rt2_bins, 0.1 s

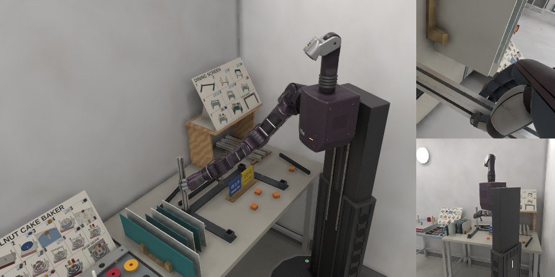R 586 -251 174, 52 -73 -45, 78 62 -11, 16, tips 13 26 104, 17 55 105, 4 54 105, -11 52 102, -24 52 91. Base. Camera 848 1032 1157, -25 -83 -50, -94 33 -7

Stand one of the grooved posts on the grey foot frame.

0 128 128 126 128 128 128 252 128 128 128 128 128 128 128 128 128 128 128 128 128 128 128 128 128 128
